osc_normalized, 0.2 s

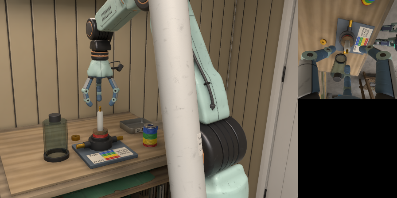R 441 -166 1019, 0 0 -100, -74 67 0, 67, tips 0 -42 146, 36 21 146, -36 21 146. Base. Camera -232 549 1275, 53 -81 -24, -83 -55 4

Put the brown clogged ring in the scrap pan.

[0.000, 0.001, -0.113, 0.000, 0.000, 0.000, 0.04, 0.000, 0.000, 0.000, 0.000, 0.000, 0.000, 0.000, 0.000, 0.000, 0.000, 0.000, 0.000]
